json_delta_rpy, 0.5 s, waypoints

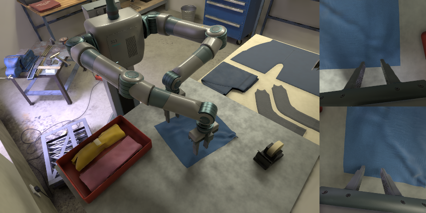R 790 19 31, 0 0 -100, 2 100 0, 52. L 560 23 37, 0 0 -100, -2 -100 0, 52. Base. Camera 1130 -391 887, -58 35 -73, 56 83 -5

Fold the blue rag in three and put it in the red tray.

{"right": {"position": {"x": 2.3, "y": 1.1, "z": -17.6}, "rotation": {"roll": 0.0, "pitch": 0.1, "yaw": 0.0}}, "left": {"position": {"x": 0.6, "y": 0.5, "z": -22.5}, "rotation": {"roll": 0.1, "pitch": -0.1, "yaw": 0.0}}, "base": {"forward": -0.1, "left": -0.1, "turn_left": 0.0}}
